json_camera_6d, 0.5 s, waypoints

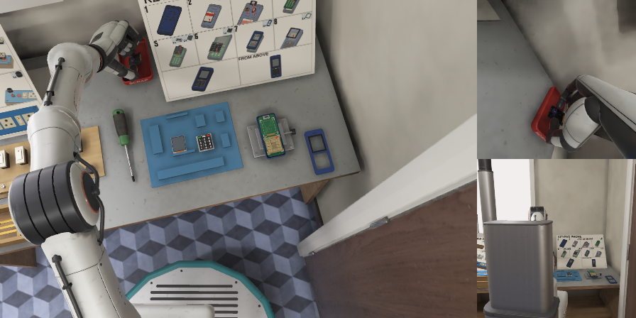R -286 -273 1163, 47 16 87, -22 -93 29, 15, tips 24 41 155, 25 91 156, 9 64 89, -15 61 80, -31 59 73. Camera 1054, -1 -29 -96
{"arm": {"position": [-0.286, -0.273, 1.163], "rotation": [-0.855, 0.328, 0.401, -0.221, -0.931, 0.290], "gripper": 0.015, "thumb": [0.024, 0.041, 0.155], "index": [0.025, 0.091, 0.156], "middle": [0.009, 0.064, 0.089], "ring": [-0.015, 0.061, 0.080], "little": [-0.031, 0.059, 0.073]}}

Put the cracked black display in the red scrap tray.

{"arm": {"position": [-0.286, -0.272, 1.167], "rotation": [-0.855, 0.328, 0.402, -0.223, -0.932, 0.287], "gripper": 0.018, "thumb": [0.024, 0.040, 0.155], "index": [0.025, 0.094, 0.156], "middle": [0.009, 0.064, 0.089], "ring": [-0.015, 0.060, 0.080], "little": [-0.030, 0.059, 0.073]}}
